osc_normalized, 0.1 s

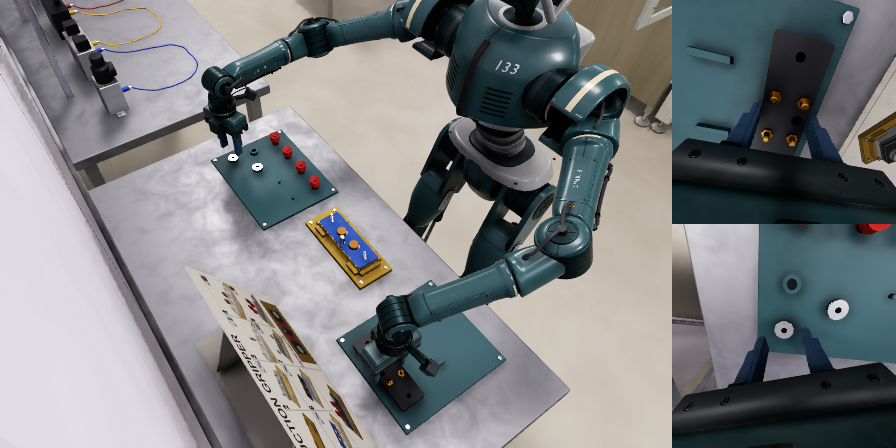R 538 -431 63, 0 0 -100, -32 95 0, 43. L 577 297 30, 0 0 -100, 100 -1 0, 56. Base. Camera 911 584 1035, -36 -51 -78, -81 58 0

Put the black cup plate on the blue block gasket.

[0.001, 0.001, -0.036, 0.000, 0.000, 0.000, 0.22, 0.001, 0.000, 0.055, 0.000, 0.000, 0.000, 0.22, 0.000, 0.000, 0.000]
